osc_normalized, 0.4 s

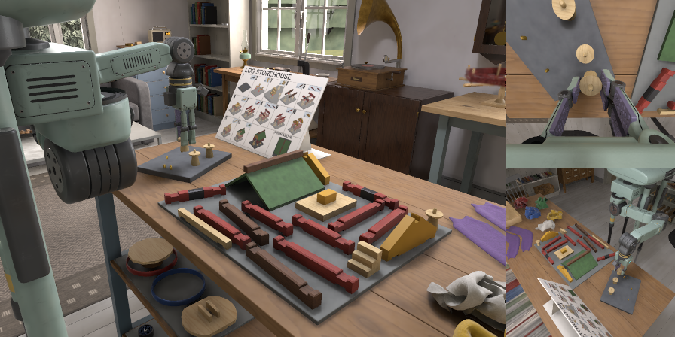R 594 379 917, -1 -1 -100, 2 -100 1, 33. Base. Camera 65 -613 1253, 58 73 -37, 78 -62 0

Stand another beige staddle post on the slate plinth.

[-0.032, 0.499, -0.122, 0.000, 0.000, 0.000, 0.60, 0.000, 0.000, 0.000]
